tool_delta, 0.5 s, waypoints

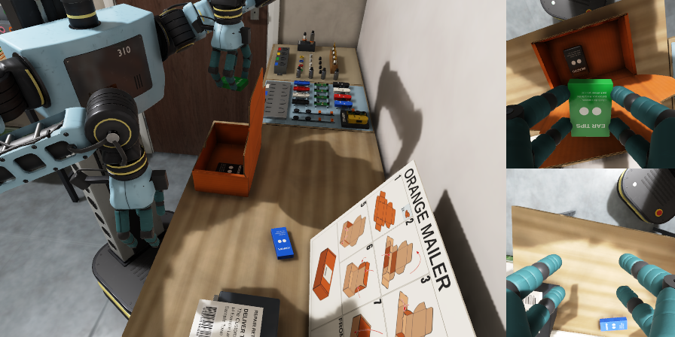R -191 463 375, -1 100 0, -6 0 100, 53, tips 19 -35 131, 19 35 131, -19 35 131, -19 -35 131. L -51 357 731, 1 100 0, 44 -1 90, 36, tips 18 26 130, 19 -27 131, -19 -26 131, -19 26 131. Base. Camera 634, 0 66 75, 100 0 0

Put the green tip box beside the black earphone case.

R500500500500500500501t500500500i500500500m500500500r500500500 L498455670501501467485t500492498i500514496m500514496r500486496 B500500500
